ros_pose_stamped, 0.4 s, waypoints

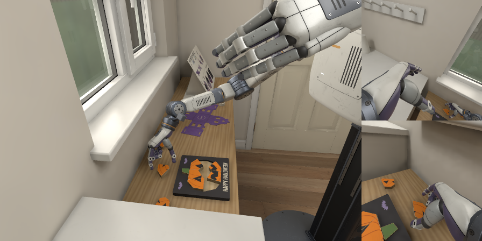R 625 -174 766, -9 42 -90, 97 26 2, 52, tips 15 1 125, 15 93 126, 6 43 74, -10 40 66, -22 39 59. L 473 171 1268, 38 -66 -65, -89 -44 -8, 96, tips 15 12 123, 21 -106 124, 4 -106 125, -13 -107 122, -28 -104 102. Base. Camera 627 504 1355, -11 -85 -51, -99 15 -5
right_pose: {position: {x: 0.6248, y: -0.1738, z: 0.7664}, orientation: {x: -0.594, y: -0.774, z: -0.141, w: 0.170}}
right_gripper: {position: 0.0523}
right_thumb: {thumb_x: 0.0152, thumb_y: 0.0008, thumb_z: 0.1248}
right_index: {index_x: 0.0150, index_y: 0.0930, index_z: 0.1256}
right_middle: {middle_x: 0.0061, middle_y: 0.0432, middle_z: 0.0741}
right_ring: {ring_x: -0.0097, ring_y: 0.0401, ring_z: 0.0656}
right_little: {little_x: -0.0216, little_y: 0.0394, little_z: 0.0590}
left_pose: {position: {x: 0.4731, y: 0.1705, z: 1.2681}, orientation: {x: 0.762, y: -0.492, z: 0.374, w: 0.192}}
left_gripper: {position: 0.0960}
left_thumb: {thumb_x: 0.0150, thumb_y: 0.0120, thumb_z: 0.1231}
left_index: {index_x: 0.0211, index_y: -0.1056, index_z: 0.1242}
left_middle: {middle_x: 0.0040, middle_y: -0.1062, middle_z: 0.1253}
left_ring: {ring_x: -0.0126, ring_y: -0.1069, ring_z: 0.1215}
left_little: {little_x: -0.0282, little_y: -0.1044, little_z: 0.1022}
base: {forward: 0.0000, left: 0.0000, turn_left: 0.000}

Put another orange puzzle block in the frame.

right_pose: {position: {x: 0.6260, y: -0.1748, z: 0.7635}, orientation: {x: -0.592, y: -0.776, z: -0.142, w: 0.167}}
right_gripper: {position: 0.0526}
right_thumb: {thumb_x: 0.0144, thumb_y: 0.0007, thumb_z: 0.1247}
right_middle: {middle_x: 0.0061, middle_y: 0.0433, middle_z: 0.0733}
right_ring: {ring_x: -0.0097, ring_y: 0.0400, ring_z: 0.0656}
right_little: {little_x: -0.0214, little_y: 0.0394, little_z: 0.0591}
left_pose: {position: {x: 0.4727, y: 0.1705, z: 1.2682}, orientation: {x: 0.762, y: -0.492, z: 0.374, w: 0.192}}
base: {forward: -0.0002, left: 0.0001, turn_left: 0.000}
